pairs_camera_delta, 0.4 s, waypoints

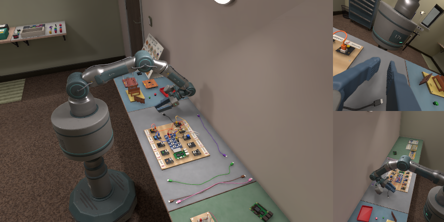R -64 -26 1701, -87 48 12, -30 -70 65, 22. Base. Camera 1063, -3 -81 -58

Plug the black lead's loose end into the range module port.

position x=+30 y=+2 z=+13 rotation rx=+1.7 ry=+21.4 rz=+15.0 | base forward=+0 left=+0 turn_left=+0.0
